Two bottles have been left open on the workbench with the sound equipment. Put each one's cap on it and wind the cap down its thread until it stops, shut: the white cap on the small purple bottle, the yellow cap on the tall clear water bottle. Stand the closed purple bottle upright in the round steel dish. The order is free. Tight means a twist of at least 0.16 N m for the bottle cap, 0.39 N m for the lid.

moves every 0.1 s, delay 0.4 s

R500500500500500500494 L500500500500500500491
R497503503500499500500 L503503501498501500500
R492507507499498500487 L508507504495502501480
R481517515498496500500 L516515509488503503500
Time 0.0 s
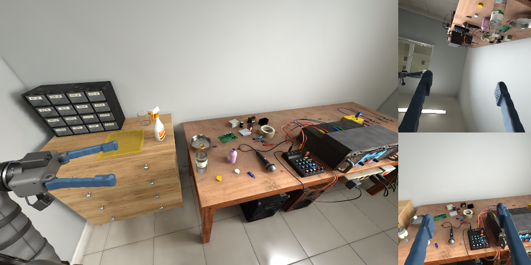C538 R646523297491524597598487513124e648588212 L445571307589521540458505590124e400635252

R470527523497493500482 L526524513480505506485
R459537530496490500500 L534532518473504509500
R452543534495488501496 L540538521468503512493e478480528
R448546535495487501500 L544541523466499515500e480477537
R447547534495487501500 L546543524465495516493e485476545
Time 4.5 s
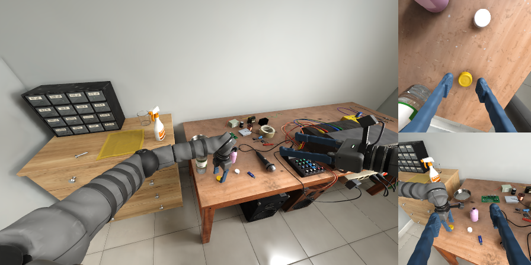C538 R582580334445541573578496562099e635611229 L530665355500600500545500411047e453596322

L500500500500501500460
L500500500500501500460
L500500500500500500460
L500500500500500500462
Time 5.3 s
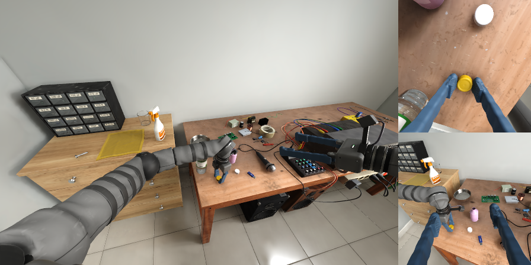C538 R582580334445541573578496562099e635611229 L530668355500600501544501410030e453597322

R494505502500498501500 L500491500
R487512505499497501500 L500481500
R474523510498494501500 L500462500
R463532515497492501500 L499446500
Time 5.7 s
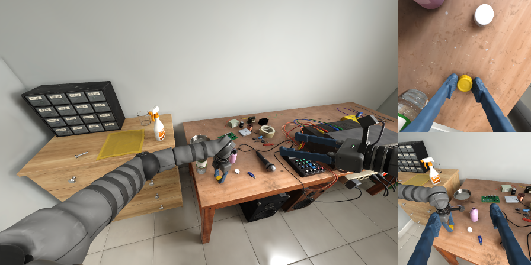C538 R582580334445541573578496562099e635611229 L530668355500600501544501410030e453597322

R453540519497491501500 L499432500
R447544520497492501500e476521523 L499425500499500500500
R444547521498494500500e471525522 L498421501
R443548521499495500500e467527520 L497420501
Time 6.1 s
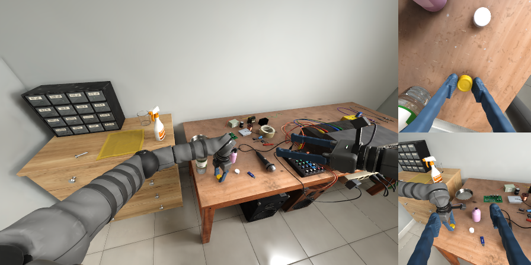C538 R576586337441542569575498566099e633613231 L530659355500600501544501410030e452592324

R443548521e464527517 L494420504
R443548520e461528515 L491422507
R442548520 L480430516
R442548519 L469442526
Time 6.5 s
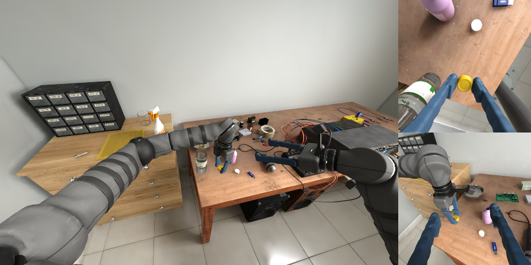C538 R561598342436543563570500571099e624620238 L529638355500600501544501410030e450578329

R442548519 L458464537
R442547520 L453483541
R444545520 L457498537
R447542520e453518511 L467504528
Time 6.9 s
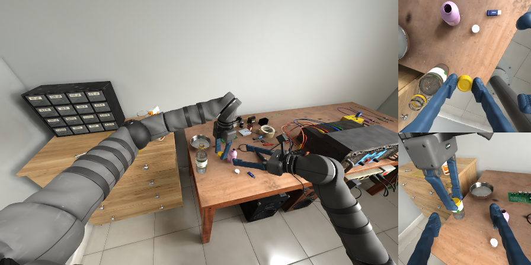C538 R543613349434543562569500573099e612629243 L526615358500600501544500410030e447563332

R457533517 L480504517
R469524514
R482514508
hold
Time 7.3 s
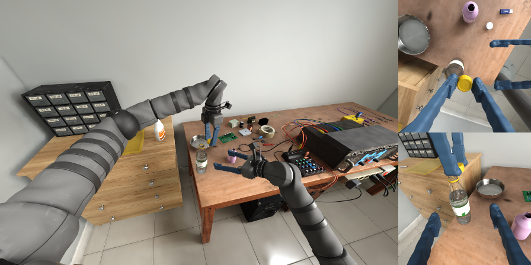C538 R525628355434543562569500573099e598635246 L512608369500600500544499410030e438559332

hold
hold
hold
R497503504500500500496
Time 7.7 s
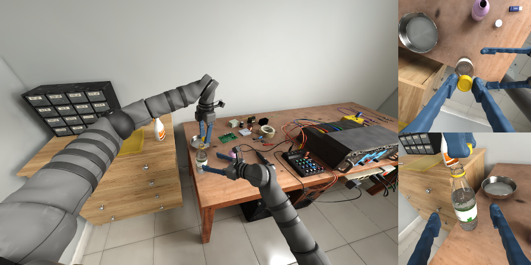C538 R516635359434543562569500573099e591638248 L509609373500600500544500410030e437559332

R492507508500500500489
R483513517
R475518524499501500489
R472520528
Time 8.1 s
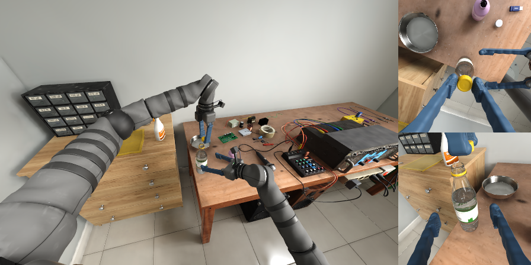C538 R515636359434543562569500573099e590638248 L509609373500600500544500410030e437559332

R472519527
R477515522500500499500
R483511516
R490507509
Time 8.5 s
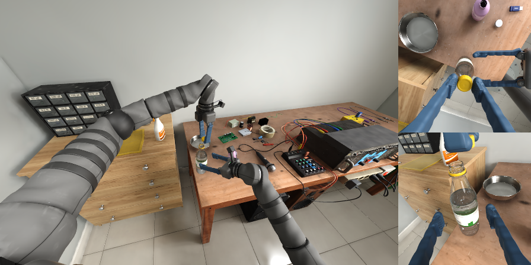C538 R510640365435543562569501572085e584638253 L509609373500600500544500410030e437559332

hold
hold
hold
R500500500500500500468
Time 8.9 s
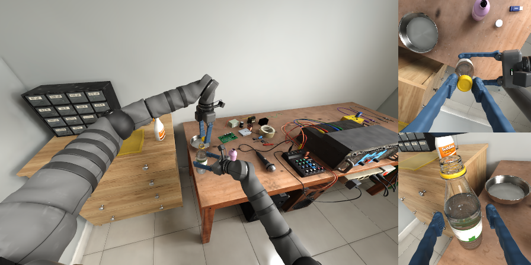C538 R503644372435544562569500572085e578637258 L509609373500600500544500410030e437559332

hold
hold
hold
hold
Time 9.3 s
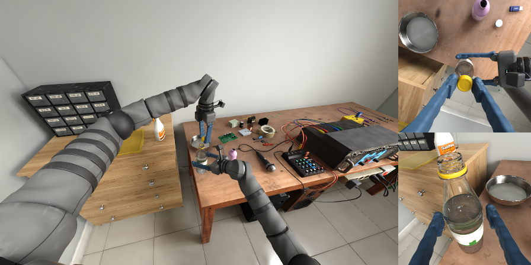C538 R502645372435544562569500572085e578637258 L509609373500600500544500410030e437559332

R500500500
hold
hold
R500500500500500500494 L495501497
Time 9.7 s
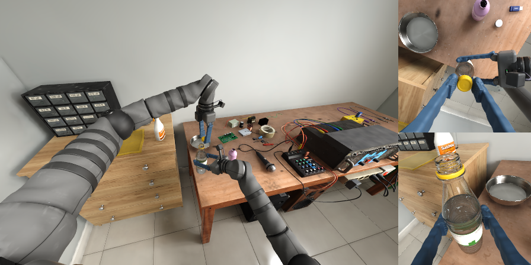C538 R502645372435544562569500572057e578637258 L509609373500600500544500410030e437559332

L491503493
L488508491
L489513492
L493514494
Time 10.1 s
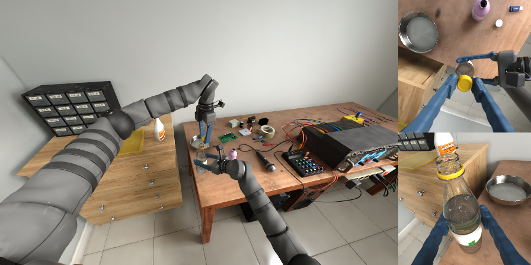C538 R502645372435544562569500572056e578637258 L508609372500600500544500410030e437559332

L496512497
L499509499
L500507500
L500507500
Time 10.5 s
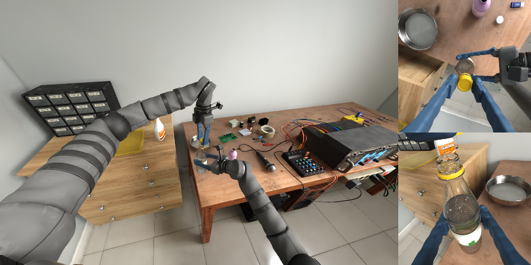C538 R502645372435544562569500572055e578637258 L505612370500600500544500410030e432562331

L500506500
hold
hold
hold
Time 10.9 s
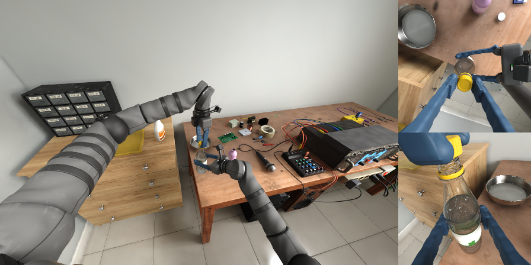C538 R502645372435544562569500572055e578637258 L505615370500600500544500410030e432563331

hold
L500502499
L500504500500504500500
L500505500500523500500
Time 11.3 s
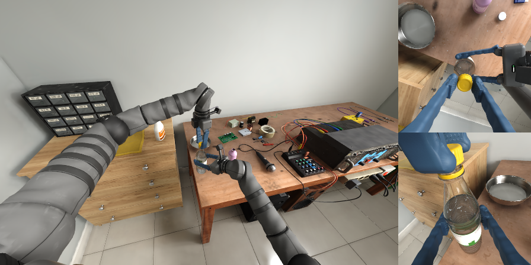C538 R502645372435544562569500572055e578637258 L505616370500600500544500410030e432564331

L500504499500547500500
L500504500500565500500
L499504500499575500500
L500504500499578500500e498486500
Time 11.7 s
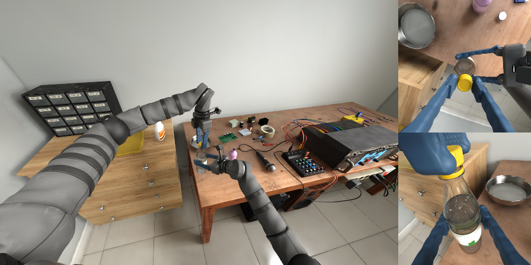C538 R502645372435544562569500572055e578637258 L505616370500600501542501409030e432564331

L499504500500579501500e499487500
L500504500500580501500
L500504500500580501500
L500504500500580501500
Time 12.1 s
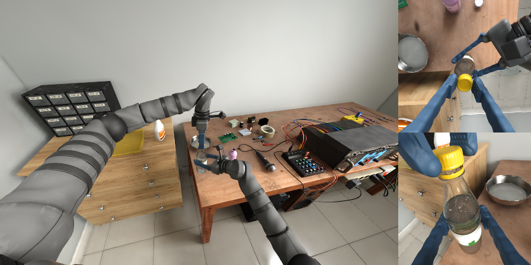C538 R502645372435544562569500572055e578637258 L505616370500600501478501402030e431559331

L499504500500580501500
L499504500500580501500
L500504500500580501500
L500504500501580501500
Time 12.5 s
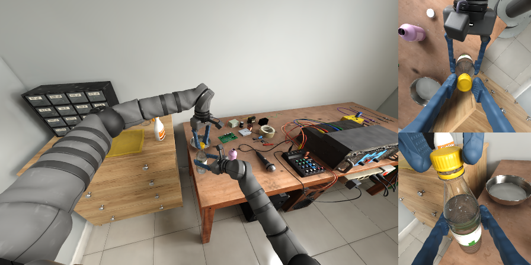C538 R502645372435544562569500572055e578637258 L505617370501600500413501452030e430554331

L500504500501580501500
L500504500501580501500
L500504501501580501500
L500504501501580500500e501492499
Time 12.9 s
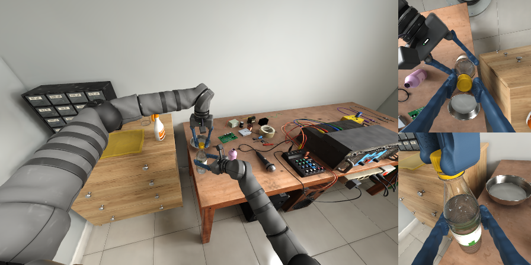C538 R502645372435544562569500572055e578637258 L505617370501600500410501544030e430549331

L500504501501580500500e501493499
L500504501501580500500e500494499
L500504500501580500500
L500504500501580500500
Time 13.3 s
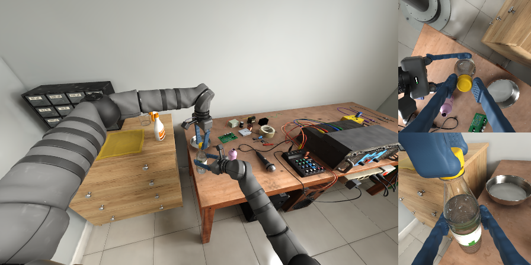C538 R502645372435544562569500572055e578637258 L505617370500600500473501596030e431545331

L500504500501578500500
L500504500501570499500
L500504500501560499500
R500500500500499501507 L500504501501547500500
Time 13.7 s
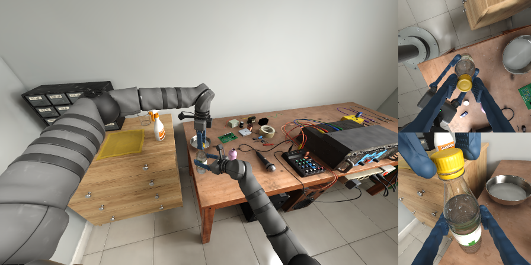C538 R502645372435544562569500572055e578637258 L505617370500600500555501584030e432542331

L500504501501536500500
L500504501501524500500
hold
hold
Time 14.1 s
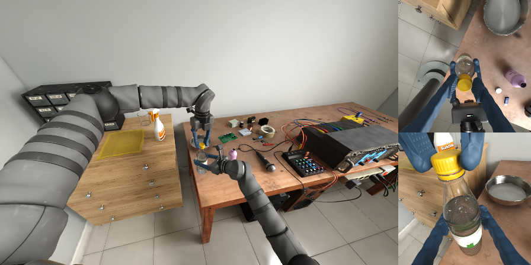C538 R502645372436544563570500571054e577637258 L505617369500600500593500538030e432540330

R502501500500499499500
hold
hold
hold
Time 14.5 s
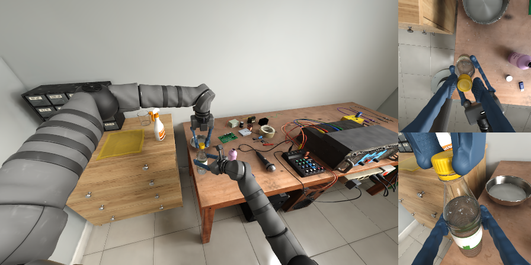C538 R502645372435543563570501572055e577637258 L505617370500600500599500514030e432539330

hold
R500500500500500500500 L500500500500500500500
hold
hold
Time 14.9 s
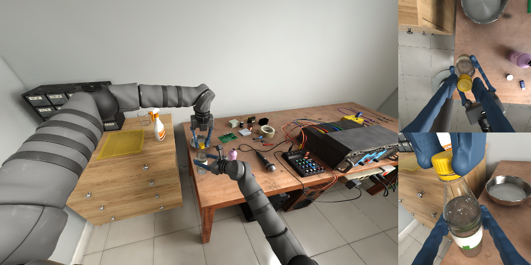C538 R502645372436543563570500571055e577637258 L505617370500600500599500514030e432539330

hold
R500500500500500500531 L500500500500500500521
hold
hold
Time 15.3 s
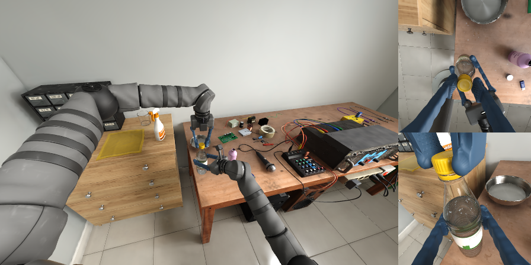C538 R502645372436543563570500571055e577637257 L505617370500600500599500514030e432539330

hold
hold
hold
hold
